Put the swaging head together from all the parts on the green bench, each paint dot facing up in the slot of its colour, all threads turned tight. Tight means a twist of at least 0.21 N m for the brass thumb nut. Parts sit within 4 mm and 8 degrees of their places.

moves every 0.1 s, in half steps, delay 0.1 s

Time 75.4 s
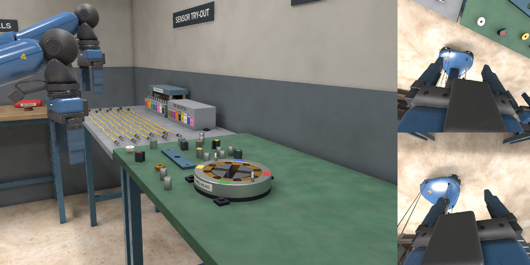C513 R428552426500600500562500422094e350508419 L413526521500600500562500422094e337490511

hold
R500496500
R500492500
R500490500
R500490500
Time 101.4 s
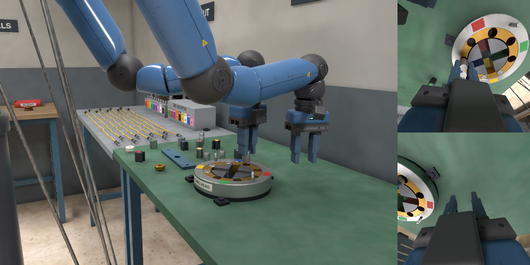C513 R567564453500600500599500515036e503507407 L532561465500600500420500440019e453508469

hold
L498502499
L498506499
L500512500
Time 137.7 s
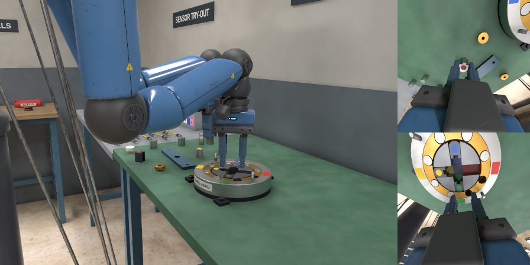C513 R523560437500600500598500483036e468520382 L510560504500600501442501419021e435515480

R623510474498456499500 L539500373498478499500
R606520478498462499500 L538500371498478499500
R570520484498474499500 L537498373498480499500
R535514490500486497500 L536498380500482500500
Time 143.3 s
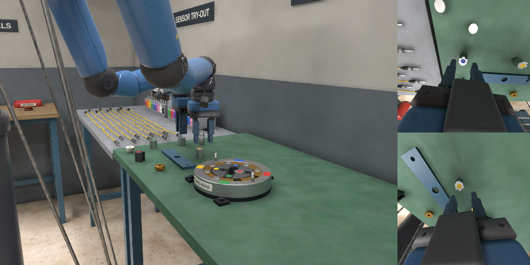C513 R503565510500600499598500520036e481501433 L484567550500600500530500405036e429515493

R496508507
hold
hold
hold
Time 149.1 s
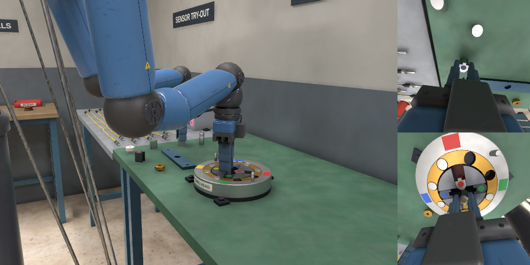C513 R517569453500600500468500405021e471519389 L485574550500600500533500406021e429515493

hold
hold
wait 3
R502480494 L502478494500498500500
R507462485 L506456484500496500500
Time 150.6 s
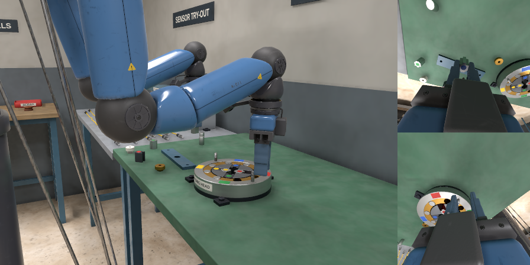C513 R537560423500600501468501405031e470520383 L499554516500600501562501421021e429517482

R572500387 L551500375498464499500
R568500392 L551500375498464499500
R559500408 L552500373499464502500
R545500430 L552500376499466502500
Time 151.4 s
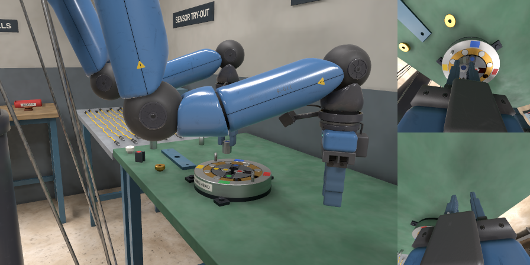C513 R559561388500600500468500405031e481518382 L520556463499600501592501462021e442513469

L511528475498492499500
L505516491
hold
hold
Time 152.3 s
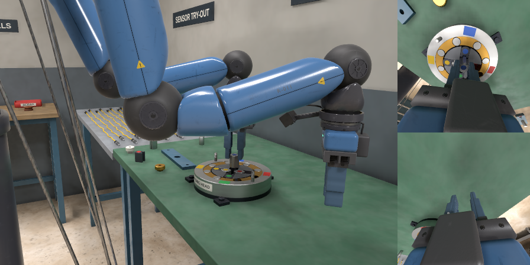C513 R559561388500600500468500405031e481518382 L523562456500600500595500468021e444512467

L500502500
L500506500
L500510500
L499516502
L499520502
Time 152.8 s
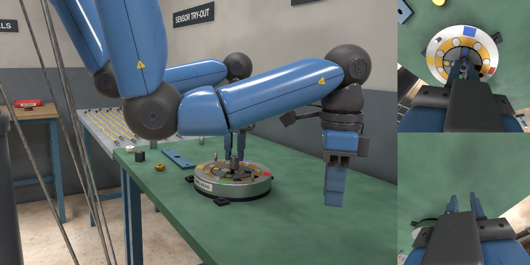C513 R559561388500600500468500405031e481518382 L523563456500600500595500468021e444512467

L500524500
L501518498
L500512500
L500504500
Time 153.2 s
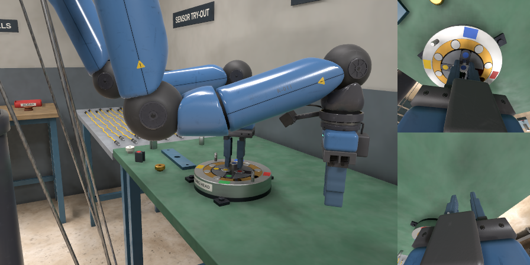C513 R559561388500600500468500405031e481518382 L523568456500600500595500468021e444512467

hold
hold
L500500500500500500510
hold
hold
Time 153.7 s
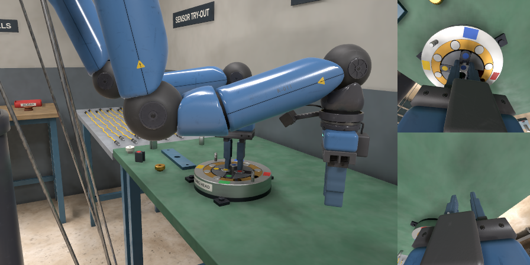C513 R559561388500600500468500405031e481518382 L523569456500600500595500468021e444512467

hold
hold
hold
L497488503500502500500
L493468508
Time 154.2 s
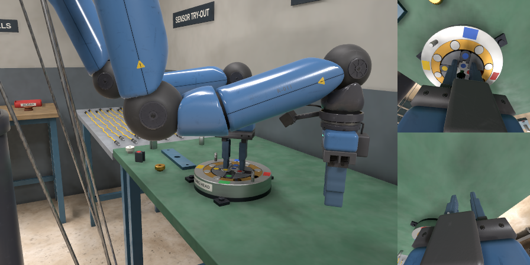C513 R559561388500600500468500405031e481518382 L523569456500600500595500468031e444512467

L484458521500504500500
L466460542500510500500
L448472566500516500505
L432488587500520500500
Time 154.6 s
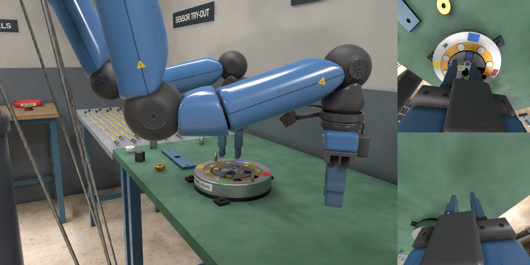C513 R559561388500600500468500405031e481518382 L519561461500600500593500464031e440514469

L423498600500522500500
L418500606502524501500
L418500606502524501500
L418502606502524501500
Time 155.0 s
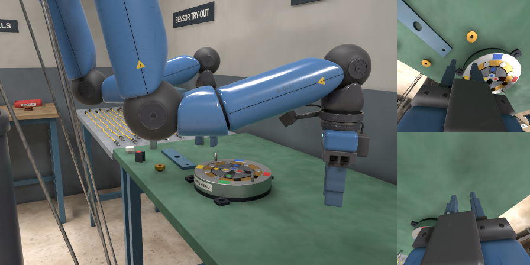C513 R559560388500600500468500405031e481518382 L503559482500600499586499449036e425518474

L420502608502524501500
L420500608502524501500
L418500606502524501500
L417502608502524501500
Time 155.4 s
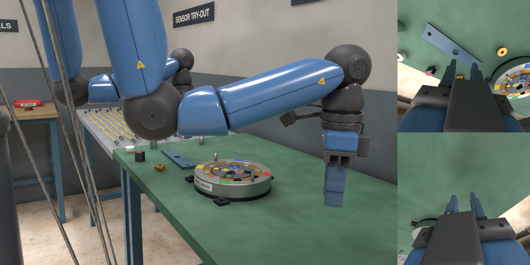C513 R559561388500600500468500405031e481518382 L485559505500600499576499434036e414519474

L420504608502524501500
L421510606503524500500
L429520594503522500500
L443532578502518501500
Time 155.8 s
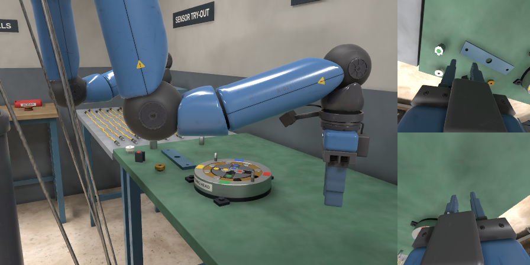C513 R559561388500600500468500405031e481518382 L468560528501600499562499422036e411520475

L460532555502512501500
L478524531502508501500
L490512515
L496504505
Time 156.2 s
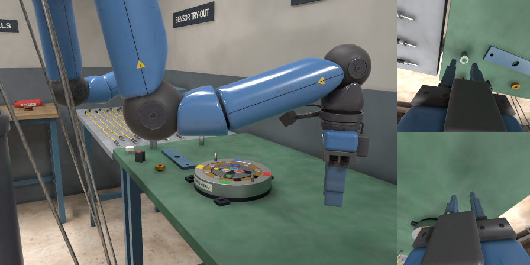C513 R559560388500600500468500405031e481518382 L458566541501600499554499416036e412519477

hold
hold
hold
hold
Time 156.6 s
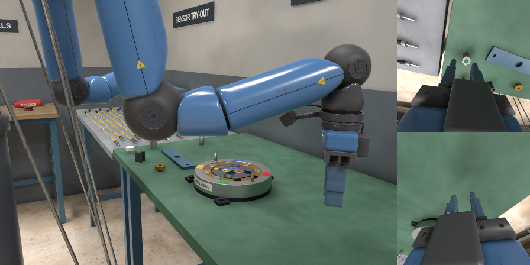C513 R559561388500600500468500405031e481518382 L458567541500600500554500416036e412519477

hold
L505510497
L511522494500502500500
L508528494
L504526498500502500464
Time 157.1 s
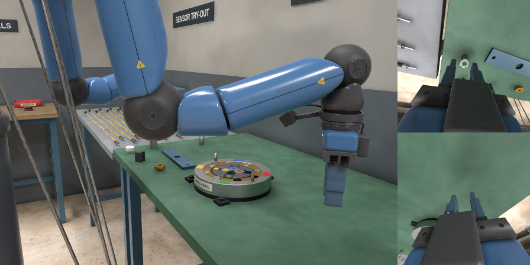C513 R559561388500600500468500405031e481518382 L459570541500600500553500415036e412519477

L501518498
L500508500
hold
hold
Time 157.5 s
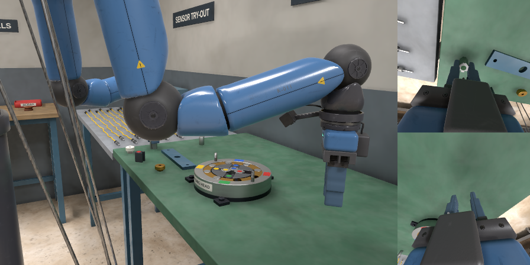C513 R559561388500600500468500405031e481518382 L460573540500600500552500415022e412519477

L500500500
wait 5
L500502500
hold
hold
L504482495500498500500
L510458485500496500500
L526428461500492500500
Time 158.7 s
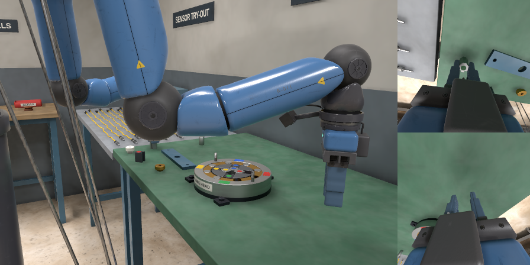C513 R559561388500600500468500405031e481518382 L460572540500600500553500415021e412519477

L542412436500486500500
L558430412500482500500
L566460396500478500500
L573482389498476499500
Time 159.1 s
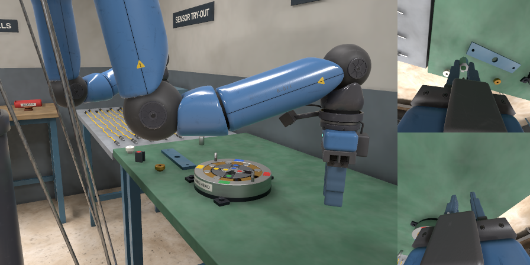C513 R559560388500600500468500405031e481518382 L469557527500600500561500421021e412520475

L576494388498476499500
L576500388498476499500
L574500387498476499500
L574500387498476499500
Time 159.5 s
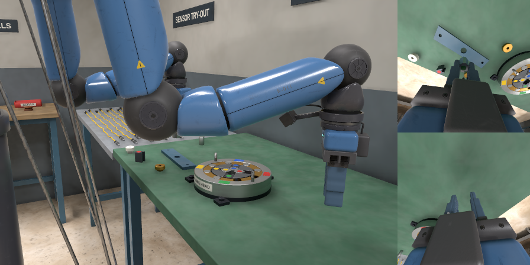C513 R559560388500600500468500405031e481518382 L485554503500600501574501433021e414519474

L574500387498476499500
L576498386498474499500
L576500386498474499500
L574506387497476500500
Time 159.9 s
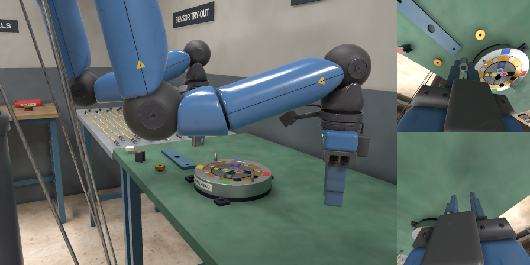C513 R559560388500600500468500405031e481518382 L501554478500600501585501448021e424518473

L572512390497476500500
L564524405498480499500
L551532423498484499500
L532526451498490499500
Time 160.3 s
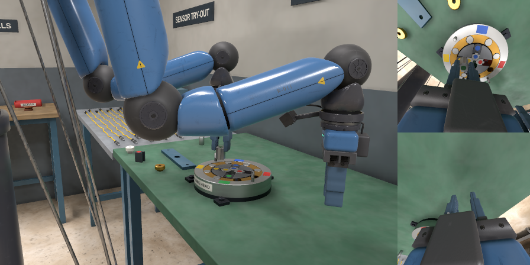C513 R559561388500600500468500405031e481518382 L516558455499600500593501463021e439514467

L515516476500494497500
L507508492
hold
L500498500
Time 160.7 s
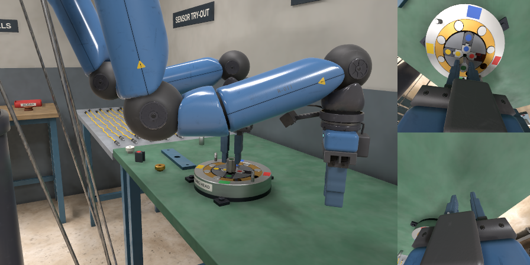C513 R559561388500600500468500405031e481518382 L520562448500600500595500468021e442513464

hold
hold
L500502500
L500504500
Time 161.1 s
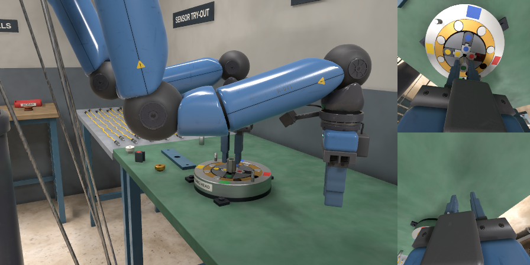C513 R559561388500600500468500405031e481518382 L520562448500600500595500468021e442513464

L500510500
L500516500
L497520500
L500524500
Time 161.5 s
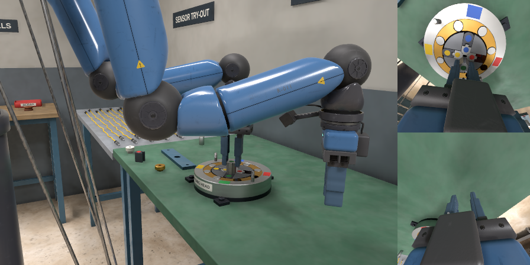C513 R559560388500600500468500405031e481518382 L520564448500600500595500468021e442513464

L500520500
L500512500
hold
L500500500
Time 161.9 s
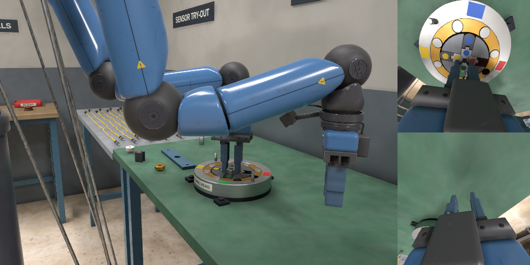C513 R559561388500600500468500405031e481518382 L520569448500600500595500468021e442513465

hold
hold
L500500500500502500510
hold
hold
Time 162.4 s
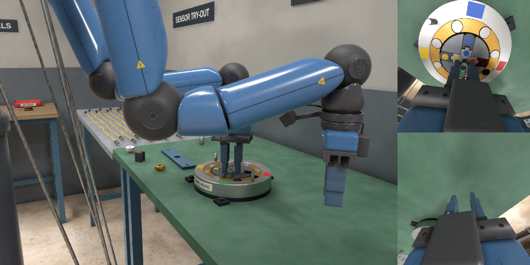C513 R559561388500600500468500405031e481518382 L520569448500600500595500468021e442513465

hold
hold
hold
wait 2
L497488503
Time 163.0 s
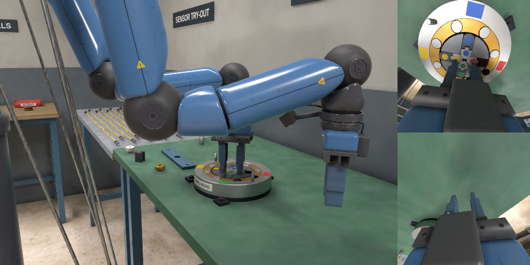C513 R559561388500600500468500405031e481518382 L520569448500600500595500468031e442513465

L498470509
L496458526500504500500
L491458553499508502500
L486470583499512502503
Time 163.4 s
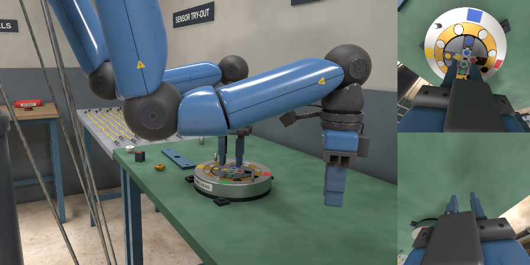C513 R559561388500600500468500405031e481518382 L520563451501600500594500466031e441513465

L484488610500516500500
L479498625502518501500
L479500630502518501500
L481500632501518498500
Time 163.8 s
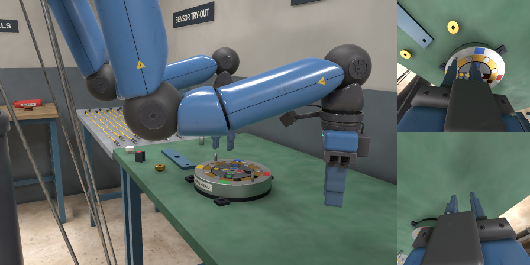C513 R559561388500600500468500405031e481518382 L516560473500600499590500456032e438515472

L479500630501518498500
L479500630502520501500
L480500633502520501500
L480500633503518500500
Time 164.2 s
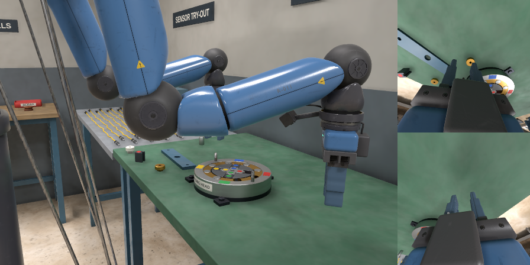C513 R559561388500600500468500405031e481518382 L512560502500600499583499444034e436515480

L480500633503518500500
L481504632502520501500
L481508629500520500500
L483518617501516498500
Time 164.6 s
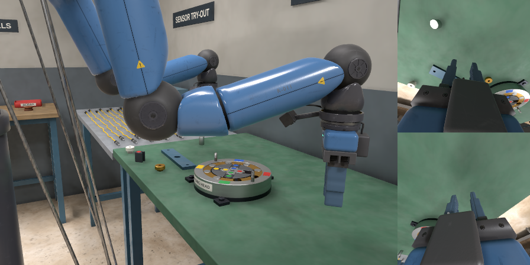C513 R559561388500600500468500405031e481518382 L507560531500600499574500432034e439512491

L485530596503512500500
L490530566502510501500
L495522536
L501512514501502498500
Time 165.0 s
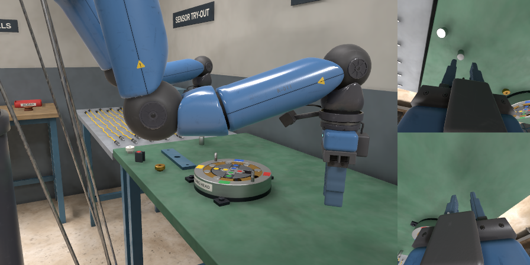C513 R559561388500600500468500405031e481518382 L504566552500600499566500425034e443508501

hold
L500498500
hold
hold
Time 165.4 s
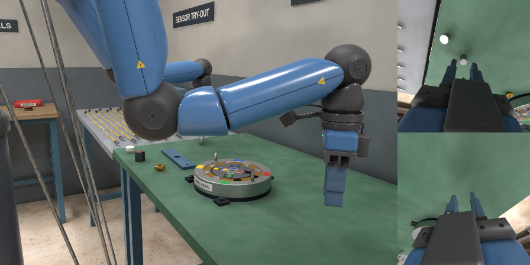C513 R559561388500600500468500405031e481518382 L504567554500600500565499424034e443507502

hold
L500510500
L501522498
L501528498
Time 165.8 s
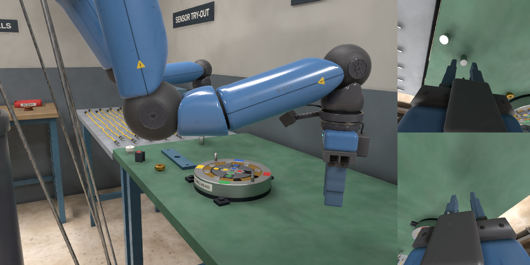C513 R559561388500600500468500405031e481518382 L504569554500600500566500424034e443507502

L500526500500500500466
L500518500
L500508500
hold
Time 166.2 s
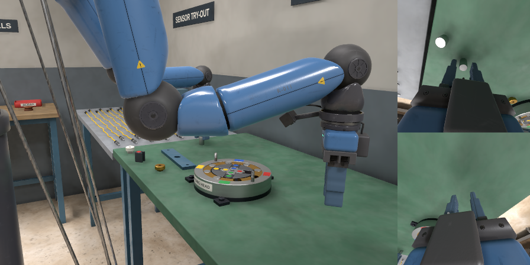C513 R559561388500600500468500405031e481518382 L504574554500600500566500424034e444507502

hold
hold
hold
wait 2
L502480491
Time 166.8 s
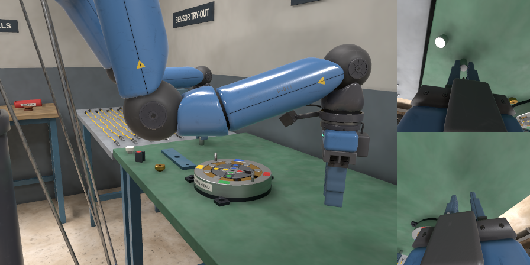C513 R559561388500600500468500405031e481518382 L504574554500600500566500424019e443507502

L507458477
L515440444502502501500
L525434410
L530456386500502500500
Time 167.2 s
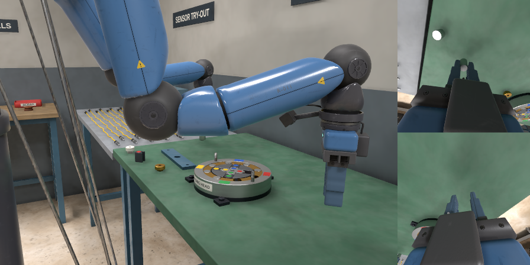C513 R559561388500600500468500405031e481518382 L506566548500600500565500424019e442509498

L532484374
L533498370497504500500
L535500369
L535502369500502500500
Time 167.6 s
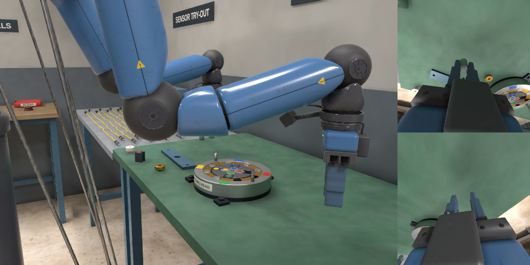C513 R559561388500600500468500405031e481518382 L513560522500600500564500423019e441512487

L536500370500502500500
L535500371498504499500
L533500370
L535500369
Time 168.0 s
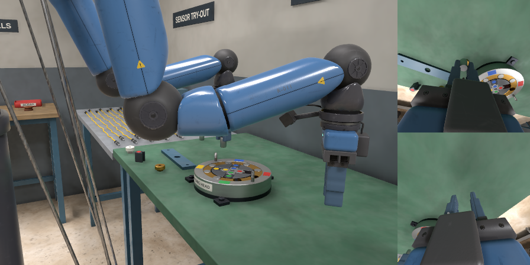C513 R559561388500600500468500405031e481518382 L520560493500600501562500422019e442513478

L536500370499502502500
L536500370499504502500
L535500371498504499500
L531498382
